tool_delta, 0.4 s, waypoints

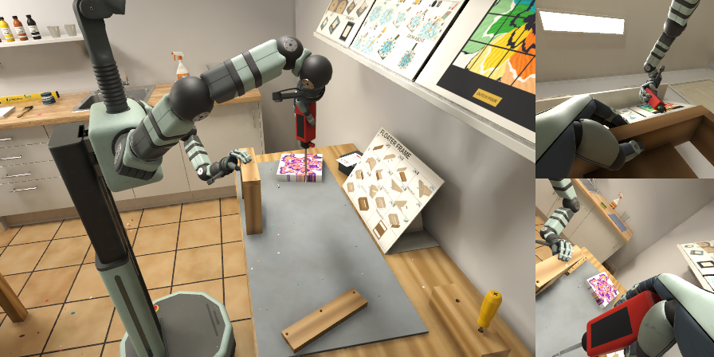R 65 345 842, -4 99 15, -6 -16 99, 25, tips -17 18 96, 18 51 103, 5 61 105, -13 61 102. L -120 584 1047, 72 5 -70, -8 100 -1, 12, tips 13 -27 104, 15 -51 105, 3 -52 105, -10 -52 102. Base. Camera 816, -3 53 85, 100 7 0

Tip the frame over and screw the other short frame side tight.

R572547511500501496485t524546483i499480490m498484494r502492498 L505504497501501501488t505468483i502519492m501512494r501504499 B500500500
